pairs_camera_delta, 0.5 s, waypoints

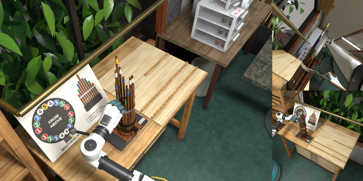R -79 73 1072, 34 -18 92, 28 -92 -29, 13, tips 15 27 124, 16 67 126, 6 43 74, -10 40 66, -21 39 60. Base. Camera 1136, 0 -65 -76

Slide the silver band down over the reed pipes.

position x=+5 y=+4 z=+0 rotation rx=-7.6 ry=+10.0 rz=-12.1 grip=-1 thumb thumb_x=+0 thumb_y=+0 thumb_z=+0 index index_x=+0 index_y=+0 index_z=+0 middle middle_x=+0 middle_y=+0 middle_z=+0 ring ring_x=+0 ring_y=+0 ring_z=-1 little little_x=+0 little_y=+0 little_z=+0 | base forward=+0 left=+0 turn_left=+0.0
